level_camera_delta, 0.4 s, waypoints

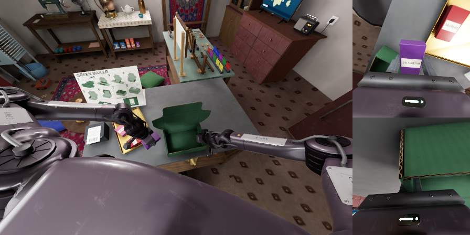R 165 728 351, -12 82 56, -98 0 -21, 9. L -148 640 270, 14 98 12, -69 1 73, 54. Base. Head 20 56. Camera 1537, 0 83 56, 100 0 0

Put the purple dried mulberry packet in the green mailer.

R500500500500500500491 L543497491499468499498 B500500500 E499500
